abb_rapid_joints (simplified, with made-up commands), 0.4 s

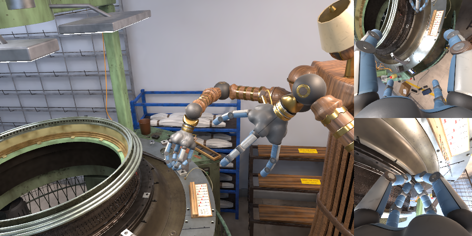R joints 50 88 -85 109 74 -69 -28, 778 -154 201, 45 25 -86, -5 97 25, 20, tips 0 -20 179, 20 0 179, 0 20 178, -19 0 179. L joints 68 92 -45 119 -75 88 -78, 602 256 510, 48 -43 -76, -70 -71 -4, 195, tips 0 110 179, 110 0 179, 0 -110 179, -110 0 179. Torso joints 541. Camera 906 1032 996, -12 -90 -41, -98 17 -7
T_ROB_R: MoveAbsJ [49.9,88.0,-84.8,109.2,73.7,-68.9,-27.8], v10, fine, tool0;
T_ROB_R: g_MoveTo 20.0;
T_ROB_R: Set_thumb [0.0,-19.9,178.8];
T_ROB_R: Set_index [20.4,0.2,179.2];
T_ROB_R: Set_middle [-0.3,19.7,178.5];
T_ROB_R: Set_ring [-19.4,-0.3,178.9];
T_ROB_L: MoveAbsJ [67.6,92.3,-45.0,119.3,-74.9,88.2,-77.6], v10, fine, tool0;
T_ROB_L: g_MoveTo 195.4;
T_ROB_L: Set_thumb [0.0,109.8,178.8];
T_ROB_L: Set_index [109.9,0.0,178.8];
T_ROB_L: Set_middle [0.0,-109.9,178.8];
T_ROB_L: Set_ring [-109.9,0.0,178.8];
Set_torso [540.7];

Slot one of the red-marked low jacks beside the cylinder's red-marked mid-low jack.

T_ROB_R: MoveAbsJ [52.5,87.1,-83.9,108.2,86.1,-70.1,-50.0], v100, fine, tool0;
T_ROB_R: g_MoveTo 20.6;
T_ROB_R: Set_thumb [0.0,-20.5,178.8];
T_ROB_R: Set_index [20.3,0.2,179.2];
T_ROB_R: Set_middle [-0.4,20.0,178.6];
T_ROB_R: Set_ring [-19.3,-0.4,178.9];
T_ROB_L: MoveAbsJ [67.6,92.4,-44.9,119.2,-74.9,88.2,-77.6], v10, fine, tool0;
